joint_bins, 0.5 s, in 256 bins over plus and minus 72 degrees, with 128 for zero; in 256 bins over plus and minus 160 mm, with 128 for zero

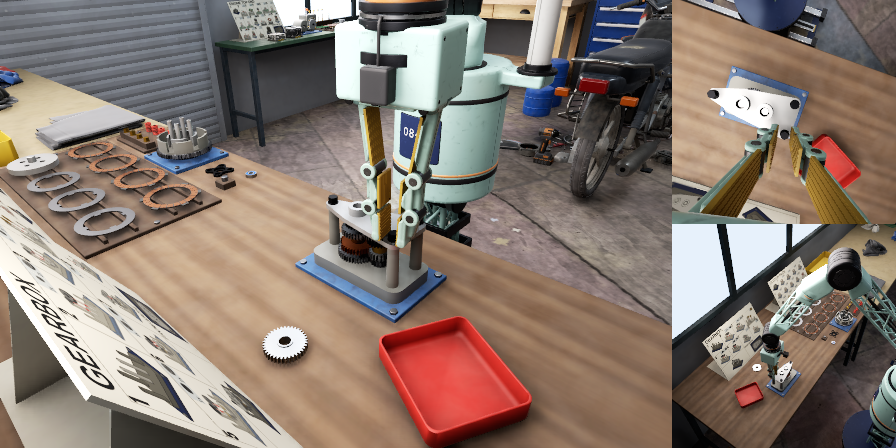R joints -27 39 111 -1 31 -163, 670 329 948, 0 0 -100, -19 98 0, 22. Torso joints 159. Base. Camera 1080 636 1245, -61 -61 -50, -69 72 -3

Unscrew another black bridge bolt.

128 128 128 128 128 205 32 128 128 128 128
